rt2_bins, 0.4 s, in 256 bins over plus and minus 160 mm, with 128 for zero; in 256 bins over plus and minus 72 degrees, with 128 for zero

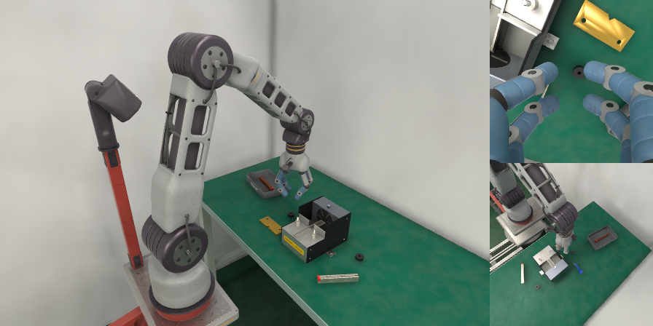R 745 53 133, 1 1 -100, -50 87 1, 23, tips 19 -20 146, 18 20 147, -18 20 146, -18 -20 146. Base. Camera 118 -625 715, 48 74 -46, 83 -56 -3

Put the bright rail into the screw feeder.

0 107 60 134 128 128 91 207 128 128 128 128 128 128 128 128 128 128 128 128 128 128 128
